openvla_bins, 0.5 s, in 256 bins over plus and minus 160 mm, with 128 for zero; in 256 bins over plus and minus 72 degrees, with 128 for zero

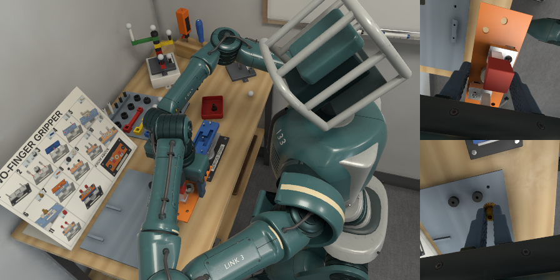R -113 92 1005, 9 66 75, 93 21 -29, 11. L -51 117 817, 10 66 75, 93 20 -30, 57. Base. Camera 931, -10 -65 -75

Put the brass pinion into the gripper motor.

172 63 156 128 128 128 17 128 128 128 128 128 128 110 128 128 128
